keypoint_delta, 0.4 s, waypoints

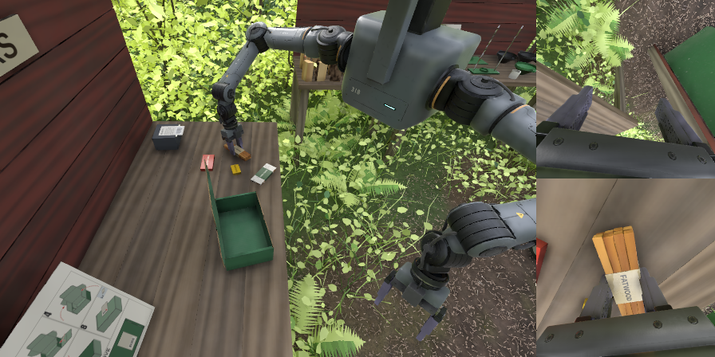R -137 826 998, 16 98 -14, 67 0 74, 41. L 324 663 204, -19 93 -31, 65 -12 -75, 94. Base. Camera 855, 1 72 70, 100 -2 0

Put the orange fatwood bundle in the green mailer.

R510450440503500503497500497 L501500500498501500498500501 B500500500
